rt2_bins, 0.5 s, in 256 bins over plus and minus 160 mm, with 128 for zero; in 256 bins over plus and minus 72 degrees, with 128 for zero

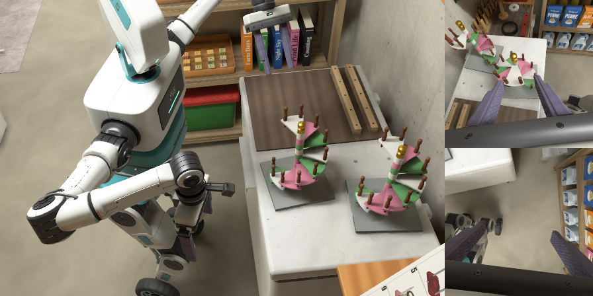R 338 -380 254, 0 0 -100, 0 -100 0, 128. L 445 120 398, 35 -50 -79, -82 -58 0, 60. Base. Camera 603 -910 1248, -21 62 -76, 96 26 -6

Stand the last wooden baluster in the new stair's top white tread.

1 128 128 128 128 128 128 0 128 128 128 128 128 128 135 128 128 128
